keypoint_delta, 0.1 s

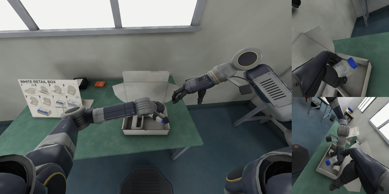R 193 355 289, -5 100 0, -100 -5 6, 96, tips 15 -12 123, 24 106 124, 6 106 125, -10 40 66, -22 39 60. L 75 539 323, 0 100 1, -64 1 -77, 43, tips 15 -17 124, 21 -75 125, 3 -75 126, -13 -74 122, -28 -73 109. Base. Head 0 48. Camera 1452, 0 75 67, 100 0 0

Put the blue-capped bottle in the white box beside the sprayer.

R500500500t499500499i500500500m500500500r500500500l501500499 L500508500509500511491501489t499479495i500511499m500504499r500503500l500501500 B500500500
